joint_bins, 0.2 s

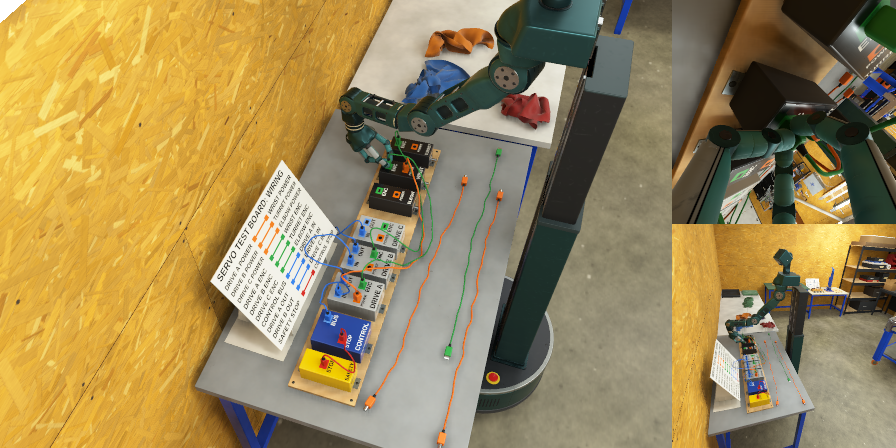R joints 16 34 50 5 -91 163, 423 -104 85, -71 7 -70, -70 -9 70, 7, tips 0 2 141, 14 8 150, -14 8 150. Torso joints 806. Base. Camera 19 1257 1556, 25 -57 -78, -94 -34 -5

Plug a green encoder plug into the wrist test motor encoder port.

128 128 127 128 128 128 13 128 128 128 128 128 128 128 128 128 128 128 128 128
